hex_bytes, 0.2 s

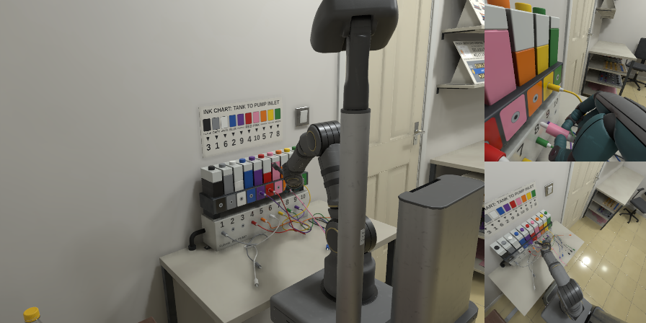R 168 514 1367, -37 78 51, 81 0 58, 1, tips 15 29 91, 15 48 92, 5 38 53. Base. Camera 696, -1 26 96, 100 5 0

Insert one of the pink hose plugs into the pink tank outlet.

88C7F18A2800800800FFF800800800800800800800800800800800800
